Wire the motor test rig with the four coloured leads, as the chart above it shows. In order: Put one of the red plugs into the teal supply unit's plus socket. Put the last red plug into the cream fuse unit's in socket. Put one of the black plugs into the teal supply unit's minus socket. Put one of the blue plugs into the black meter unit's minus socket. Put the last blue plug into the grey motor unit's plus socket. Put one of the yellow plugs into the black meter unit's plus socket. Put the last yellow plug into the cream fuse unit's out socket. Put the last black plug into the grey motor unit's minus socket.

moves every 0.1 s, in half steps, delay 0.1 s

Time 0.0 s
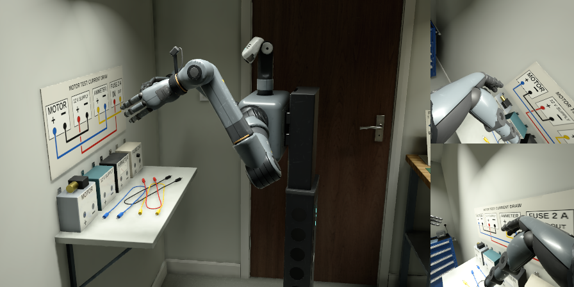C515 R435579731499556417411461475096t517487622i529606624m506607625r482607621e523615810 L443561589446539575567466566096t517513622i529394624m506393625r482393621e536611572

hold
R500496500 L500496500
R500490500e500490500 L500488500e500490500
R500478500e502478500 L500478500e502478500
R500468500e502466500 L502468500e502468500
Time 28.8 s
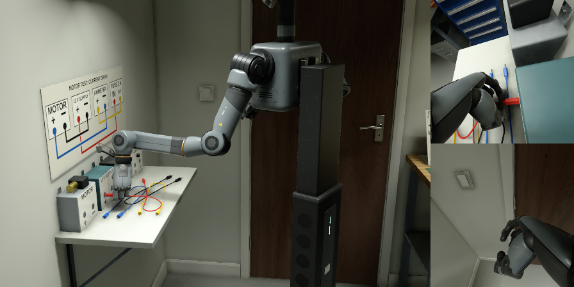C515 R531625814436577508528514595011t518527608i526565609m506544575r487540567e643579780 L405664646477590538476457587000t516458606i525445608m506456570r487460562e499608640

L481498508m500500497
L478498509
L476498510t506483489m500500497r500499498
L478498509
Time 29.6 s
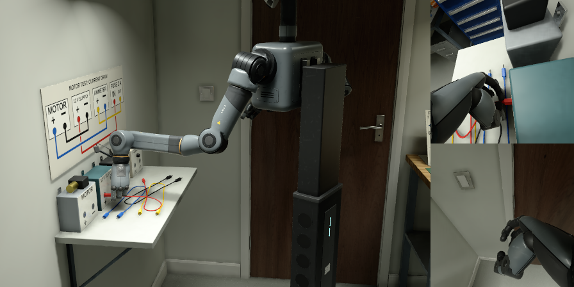C515 R532625814436576508528514595011t518527608i526565609m506544575r487540567e643579780 L403664647477590537475458587000t514457606i525445608m506456564r487459558e496607641

Lr500499499
hold
hold
L480496508
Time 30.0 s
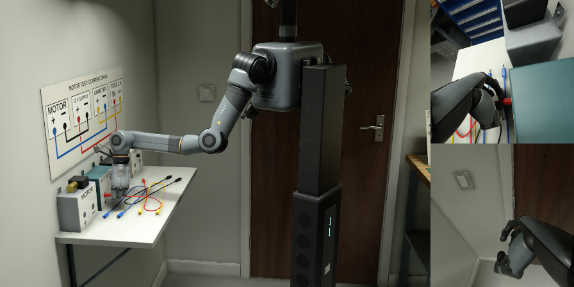C515 R532624813436576508528514595011t518527608i526565609m506544575r487540567e643578780 L403664647477590537474458587000t514456605i525444607m506455563r486457557e496607641

L487498506
L493500504
R494502502 L499500503e505502490
L501500504
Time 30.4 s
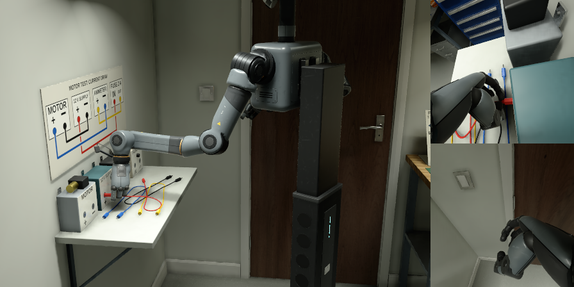C515 R531625814436577508528514595011t518527608i526565609m506544575r487540567e644578780 L403664647477590537475457587000t514456605i525445607m506455563r486457556e497607641

R496502501 L501500502
hold
L499498503t506486491i499517489
R500500500 L499498503500500500500
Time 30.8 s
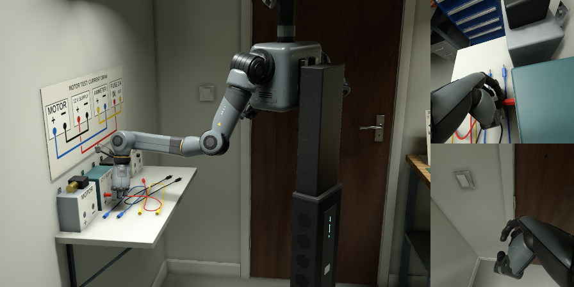C515 R531625814436577508529514595011t518527608i526565609m506544575r487540567e643579780 L404664646477590537476457587000t515455604i525447607m506455563r486457556e498608639

hold
Li499516489
L501498504t505493495i499510493m500501503r500501502
Lt503507502i500497499m500502507r500501505
R501500502 Lt501516504i501488502m500499508r500503507
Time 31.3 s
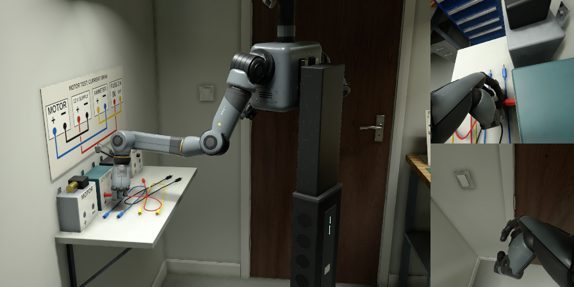C515 R530625814436577508528514595011t518527608i526565609m506544575r487540567e643579780 L404664646477590537476457587000t515455605i525447607m506455564r486458557e499608639

L504496501t501518504i501487502m500500509r500502507
L519486492t502515502i501489502r500501505
R503500501 L533476485t502506499i501496500r500500503
R502498499 L547474481t501500499i500500499
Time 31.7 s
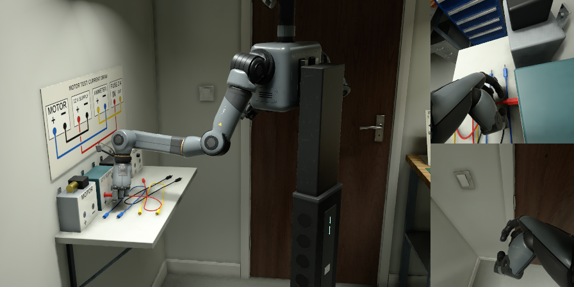C515 R530625814436577508528514595011t518527608i526565609m506544575r487540567e643579780 L406662646477590537476457587011t516473609i526434609m506456574r487460565e500608639

L549478483i500501500
R499500498 L532488490i500501500
R500502500
hold
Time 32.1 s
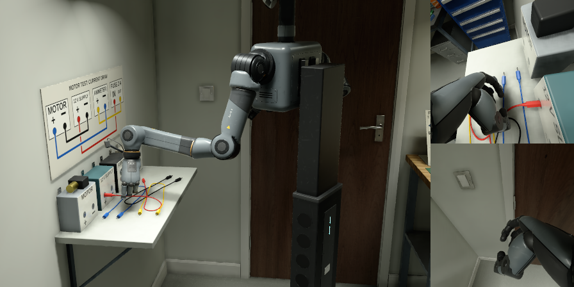C515 R531625814436577508528514595011t518527608i526565609m506544575r487540567e643579780 L414658643476590538476457587011t517473608i526434609m506456575r487460566e508611636

hold
hold
R502498499
hold
